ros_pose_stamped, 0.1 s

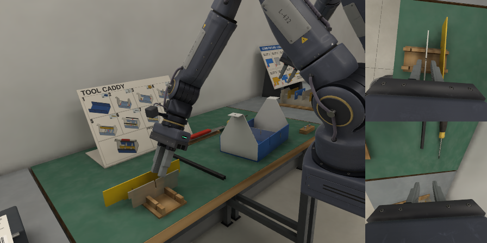R 481 -323 1069, 48 -14 -86, 86 23 45, 31. L 410 455 931, 0 47 -88, 100 0 0, 22. Base. Camera -103 781 1253, 74 -60 -30, -65 -76 -6
right_pose: {position: {x: 0.4807, y: -0.3235, z: 1.0685}, orientation: {x: 0.613, y: 0.746, z: 0.104, w: 0.239}}
right_gripper: {position: 0.0310}
left_pose: {position: {x: 0.4098, y: 0.4547, z: 0.9309}, orientation: {x: -0.686, y: -0.686, z: -0.170, w: 0.173}}
left_gripper: {position: 0.0221}
base: {forward: 0.0000, left: 0.0000, turn_left: 0.000}

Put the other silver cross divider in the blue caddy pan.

right_pose: {position: {x: 0.4804, y: -0.3233, z: 1.0687}, orientation: {x: 0.612, y: 0.746, z: 0.104, w: 0.239}}
left_pose: {position: {x: 0.4099, y: 0.4591, z: 0.9155}, orientation: {x: -0.686, y: -0.687, z: -0.171, w: 0.172}}
left_gripper: {position: 0.0201}
